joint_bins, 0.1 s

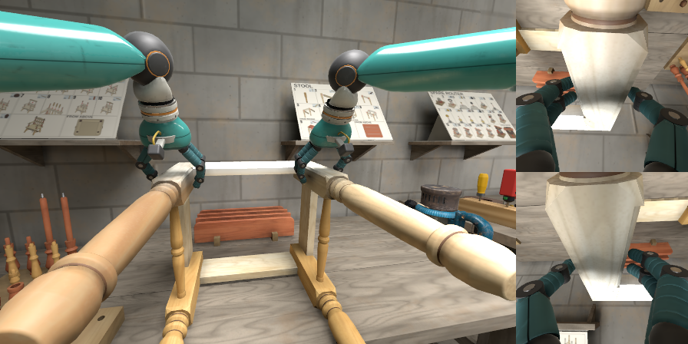R joints 81 65 -59 91 66 -78 -40, 624 -296 1010, 49 -8 -87, 11 99 -4, 71, tips 0 -45 145, 12 43 146, -12 43 147. L joints 87 31 -53 73 54 -85 -42, 653 47 1007, 49 -5 -87, 11 99 0, 71, tips 0 45 145, 12 -44 146, -12 -44 147. Torso joints 475. Base. Head -15 8. Camera 198 -24 1087, 96 -25 -15, -25 -97 0

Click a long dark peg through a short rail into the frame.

130 131 130 133 130 125 129 146 128 128 128 128 128 128 128 128 128 130 131 128 134 131 125 131 146 128 128 128 128 128 128 128 128 128 128 128 128 128 128 128
